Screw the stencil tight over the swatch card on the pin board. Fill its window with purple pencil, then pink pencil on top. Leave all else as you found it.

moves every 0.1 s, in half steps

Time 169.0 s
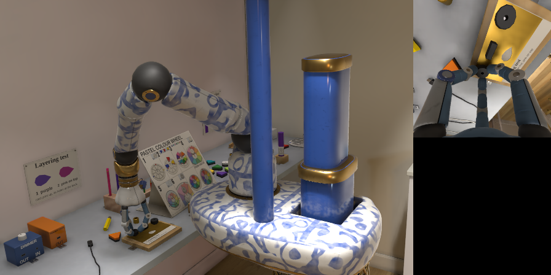C515 R433651550499600498568499427021t500481647i518509647m485509647e465531502

R501496498500484500500t500499500i502501500m499501500
R500494500500450500500t500498499m499501499e502492505
R500496500502412501500i502501499m498502499
R500498500502396501500i501501500m497502500
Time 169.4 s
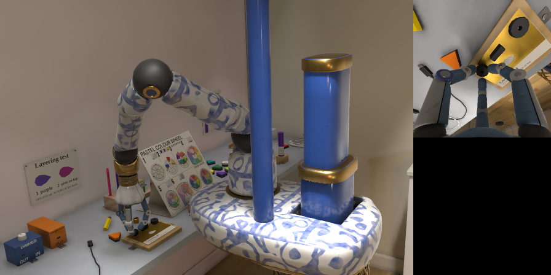C515 R433650550499600499590500457025t500479646i519509646m484510647e466528504

R499498502500396500500t500499500i500501500
R499500502499396502500t500499500m498501500
R502500501499394502500i500501500e503480532
R502498501500396500500m499500500
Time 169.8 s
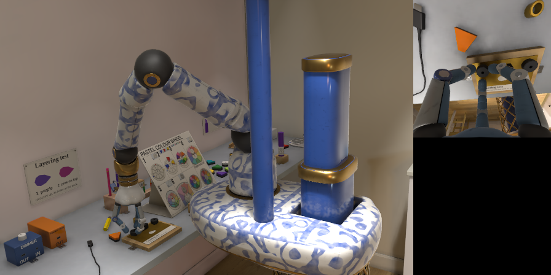C515 R433650550499600499593501536028t500478646i520510646m481512647e466524511

R500500500502396501500
R500500500499394502500
R500498500499394502500
R500500500499396502500
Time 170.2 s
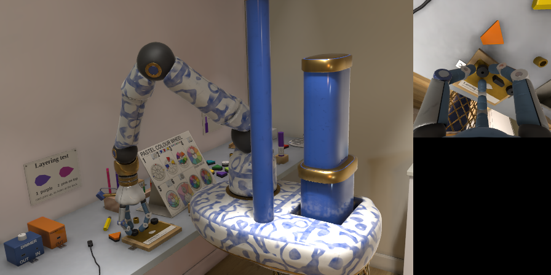C515 R433650550499600499538501593029t500478646i520511646m481511647e467520520

R500500500499394502500
R500500500500394500500
R500498500500396500500e503490528
R500500500499396502500
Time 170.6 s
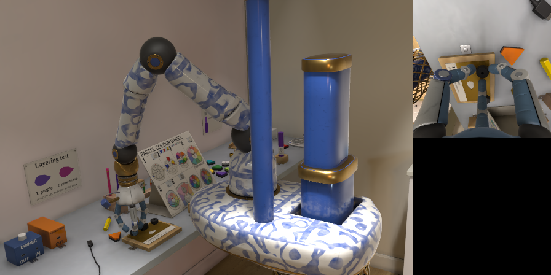C515 R433650550500600499458501591029t500478646i520511646m481511647e467517528

R500500500499396502500
R502500501499394502500
R500500500500396500500
R500498500500396500500
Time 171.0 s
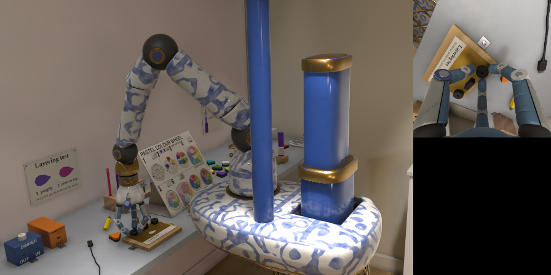C515 R433650550500600499405500533029t500478646i520511646m481511647e468515536

R500498500499394502500
R502500501499396502500
R500500500499396502500
R500500500499396502500
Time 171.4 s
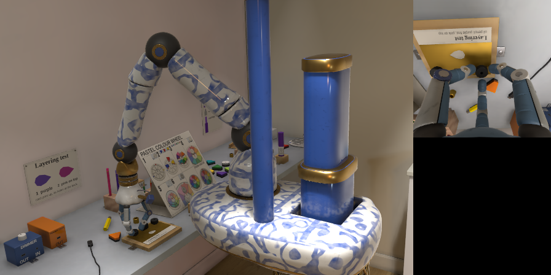C515 R433650550499600499411499454029t500478646i520511646m481511647e469514544

R500500500501396503500
R500500500502394501500e503500523
R500500500500396500500
R500500500499396502500
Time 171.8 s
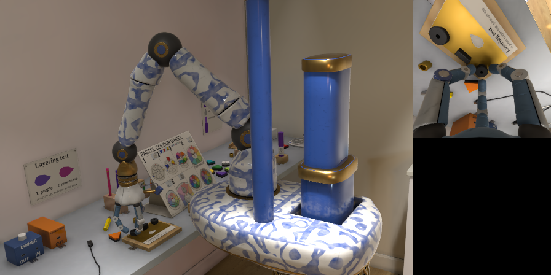C515 R432650550500600499473499404029t500478646i520511646m481511647e470515551

R502500501499396502500
R501500498500396500500
R500502500499396502500e501506527
R500504500499396502500
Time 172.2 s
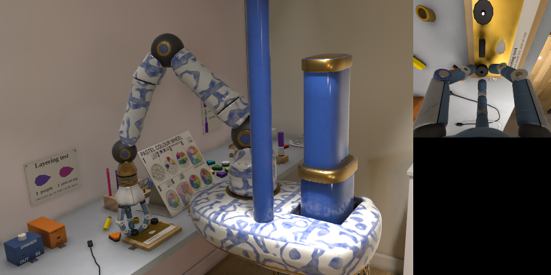C515 R432650550500600499551499414029t500478646i520511646m481511647e471516558

R500504500499394502500
R500504500499396502500
R500502500501404503500
R500502500501442503500
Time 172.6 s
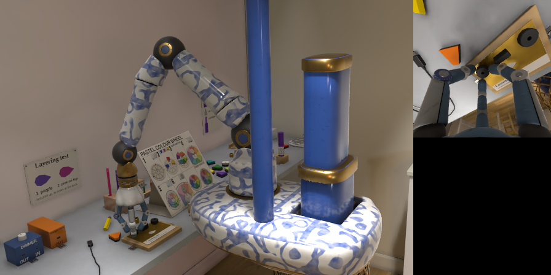C515 R432651550499600499597500476028t500478646i518512646m481511647e471518565

R501500503500480500500
R501500503i502499501
Ri503499501
R500502500500504500500t500502500i501499501m502498500
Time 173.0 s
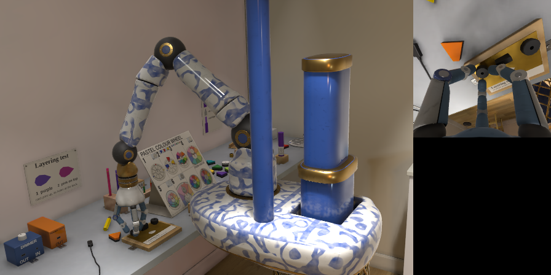C515 R433651550500600499599500485028t500478646i517511646m481511647e472518566

R500502500500516500500t500504500i498498501m504497500
R500502500500534500500i502500501m504497500
R500500500498566499500t500504501m505498500
R500500500498594499500t500501500i499500500m502499499
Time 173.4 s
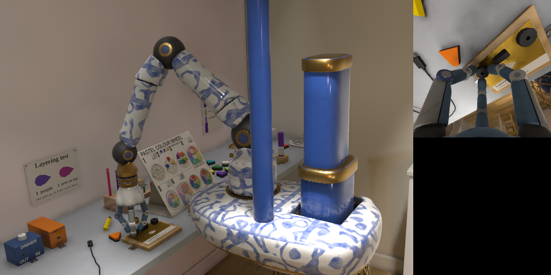C515 R432651550500600499591500458023t500481647i518510646m484509647e471518564

R500502500500604500500t500504498i492496497m506497497
R501502498501602498500t500508495i487493494m511493493
R500500500501602498500t500511494i486492493m513492492
R500500500501604498500t500511495m512493493
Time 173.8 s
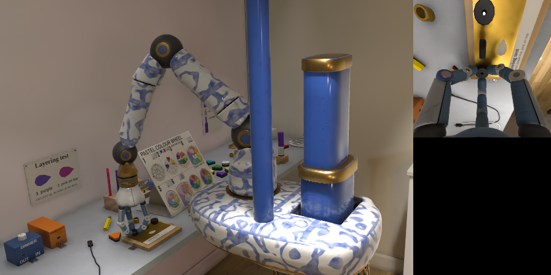C515 R432651550499600499533499406020t500482646i516509646m485508646e470516556

R501500498501604498500i488493494
R501500498499602497500t500508497i491494496m509495496e495496463
R501500498498604499500t500505498i496497498m505497498
R501500498501604498500
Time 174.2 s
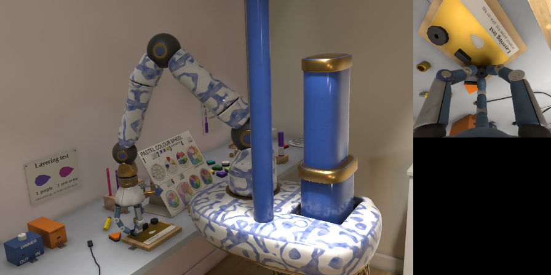C515 R432651550499600498455498411020t500481646i516509646m485508646e469515549

R501500498501602498500
R501500498501602498500
R503500499499602497500
R501500498498602499500
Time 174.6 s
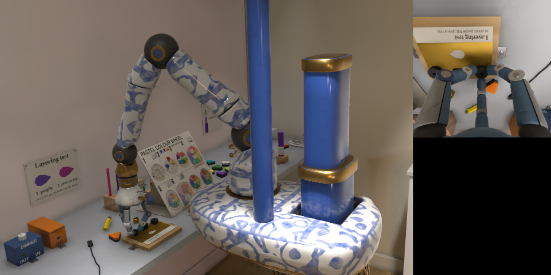C515 R432651550500600499405499470021t500481646i516509646m484508646e468515542

R501500498500602500500
R501500498501604498500i497497498
R501500498499604497500
R502500496498602499500
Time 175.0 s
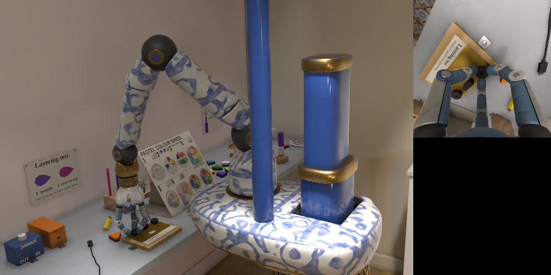C515 R433651550500600499412500548021t500481646i516509646m484508646e467516535

R501500498500602500500e495510456
R499500497501604498500
R499500497499604497500
R499500497498602499500
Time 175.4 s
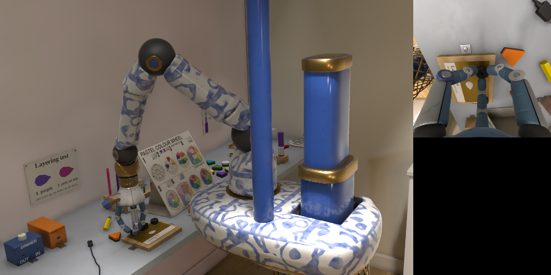C515 R433651550500600499473501596020t500482646i516509646m484509646e466518526

R499500497500602500500i497496499m506495497
R499500497501602498500
R500502500501602498500m507494497
R500502500500604500500i496497498
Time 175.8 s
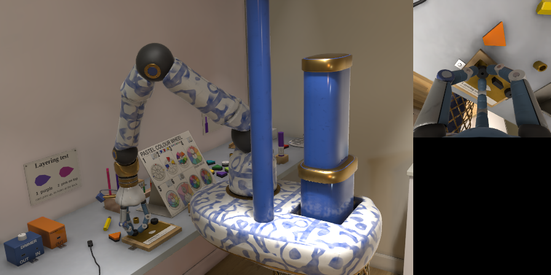C515 R433651550499600499550501587020t500483645i516509646m484509646e466521518

R499502497498604499500m507494496
R499500497499602497500i496498498e496524459
R498502499501604498500
R500502500501604498500i495499498
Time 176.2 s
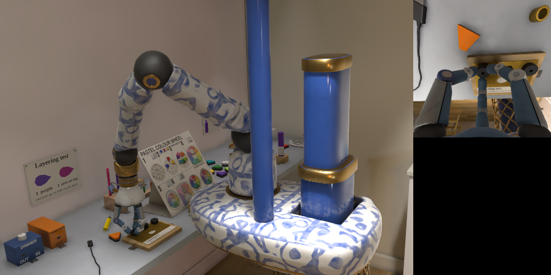C515 R433651550499600499597501524018t500484645i518507646m486509645e465525509

R500502500498604499500i493500498
R501502498498602499500t500501500i493501498m504494498e499524469
R501502498499604497500i494502499m502494498
R501504498499596497500i494500498m503497499
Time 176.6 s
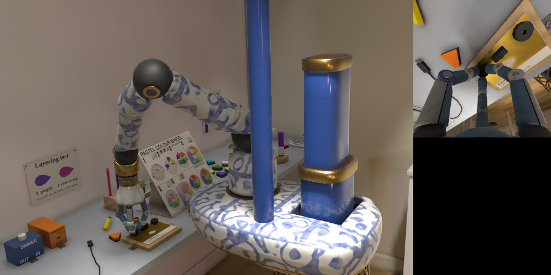C515 R433650550499600499585500447014t500486644i516506645m488507644e465530503

R500506500501558498500i494500498
R500506500501520498500t500501499i492500497m504498498
Rt500502499i491500497m505496497
Ri489500497m506496497
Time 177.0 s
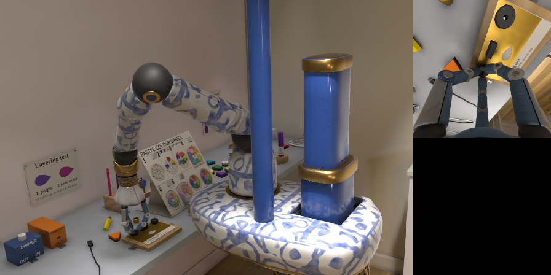C515 R433650550499600499568500426014t500487644i517504645m488508644e465531501

Rt500502499i490498496
R503504499t500499500i493500498m503497498
R503502499t500494502i499503500m497501501
R503502499500494500500t500491503i503506502m493504502
R503500499500484500500t500491503i504506502m492505502
R502498501500452500500t500494502i504507502
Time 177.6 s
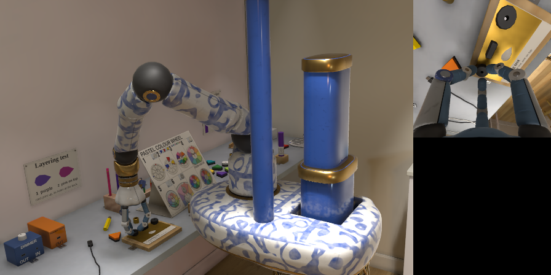C515 R433650550499600499571500430024t500479646i518508646m483510646e466531501

R502498501500420500500i502504501m497502501e501484518
R500498500500408500500t500499500i500502500
R500498500499406502500t500501500
R502500501499404502500t500501500
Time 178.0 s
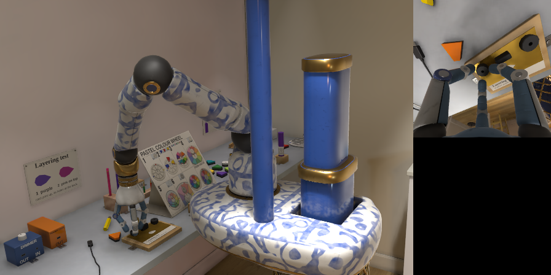C515 R433650550499600499599500489030t500477647i520512647m480512647e466526507

R500500500500404500500e502484525
R500500500502404501500
R499500502501404503500
R500500500499404502500
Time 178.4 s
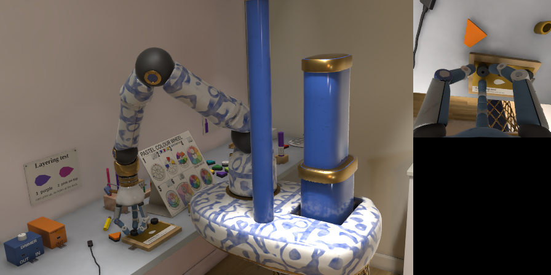C515 R433650550499600499580501560030t500478647i520512647m480512647e466522513

R500502500500406500500
R500502500500406500500e499490528
R502504501500406500500
R501504498499404502500
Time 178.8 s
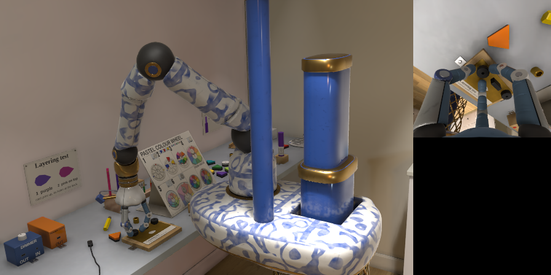C515 R433651550500600499520501598030t500478647i520512647m480512647e466520520

R500502500499412502500
R499500502500446500500
R500500500500482500500
hold
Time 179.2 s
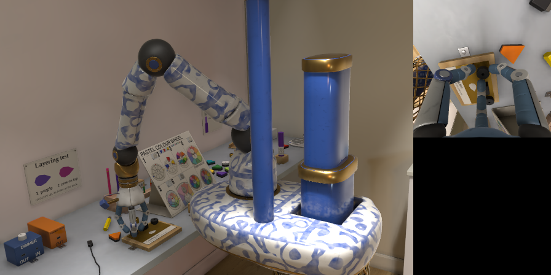C515 R433651550500600499477501597029t500478647i520512647m480510646e467518525

hold
R499500502500516500500t500503500i498499500m503501500
R499500502500536500500t500506500i496497500m504499500
R500500500500566500500m504498500
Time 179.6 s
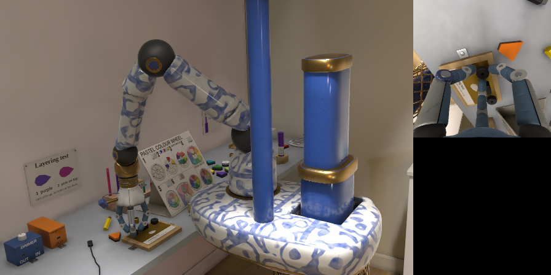C515 R433651550499600499490501600025t500480647i518511647m482510646e466519524

R501500498498594499500t500506500i496497500m504498500
R500500500498606499500t500503499i497499499m502498499e495518456
R500500500501606498500t500506497i490498496m507493496
R502500501501606498500t500510494i483497492m511491493
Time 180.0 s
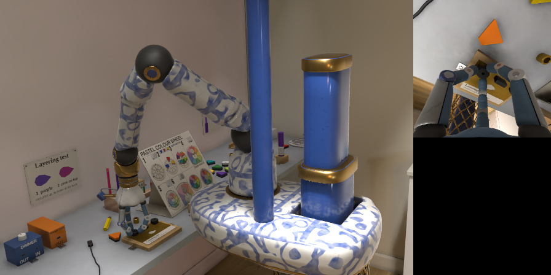C515 R433651550499600499562501578021t500483647i519507647m485511647e466522515

R502500501500608500500t500511495i482497492m512490493
R502502501501608498500t500507496i485500494m507491495
R502502501499606497500t500503498i490504497m502493498
R502502501499608497500i491505498
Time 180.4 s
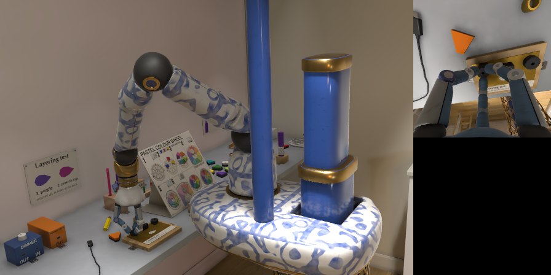C515 R433650550499600499600501508015t500486645i516504645m488509645e465526508

R503504499499608497500e498526464
R501506498501608498500t500502500i495499499m502497499
R501506498501600498500t500502500i495497498m504498498
R501506498500562500500
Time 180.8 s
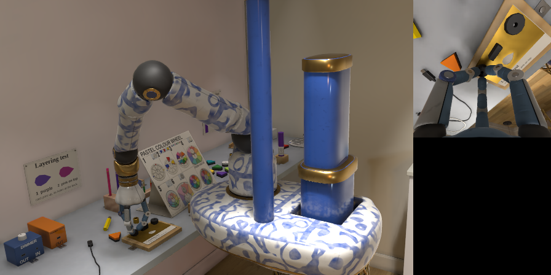C515 R433650550499600499575500434013t500487644i515506645m488507645e466530502

R501508498498522499500t500504499i491498497m506496497
Rt500504498i490498496m506495496
Rt500505498i489498495m507495496
R500500500500500500500t500506497i487497494m508494495
hold
